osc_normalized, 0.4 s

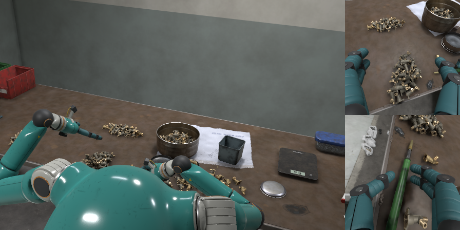R 439 131 22, 13 79 -60, 94 9 32, 27, tips 0 -22 145, 12 22 147, -12 22 147. L 480 381 168, 78 -26 -57, -31 -95 0, 123, tips 0 70 145, 12 -69 147, -12 -70 147. Camera -608 -318 896, 85 26 -45, 32 -95 5

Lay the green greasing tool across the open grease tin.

[0.000, 0.000, 0.000, 0.000, 0.000, 0.000, 0.80, 0.000, 0.019, 0.005, 0.000, -0.027, 0.000, 0.000, -0.027, 0.000, 0.000, 0.000, 0.000, 0.000, 0.000, 0.000, -0.94, 0.000, 0.000, 0.000, 0.000, 0.000, 0.000, 0.000, 0.000, 0.000]
